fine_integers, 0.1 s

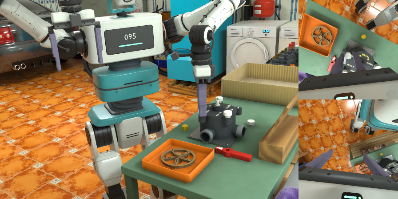R 290 -234 308, 0 0 -100, 0 100 0, 128. L 463 126 114, 0 0 -100, -89 45 0, 35. Camera 1325 -416 528, -87 35 -34, 40 91 -7
28986,-23440,30789,12,31413,18,12800,46280,12575,11414,-16406,26755,-7,3539

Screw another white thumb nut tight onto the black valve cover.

28979,-23449,30793,39,31410,19,12800,46285,12625,11427,-17110,26348,-53,39
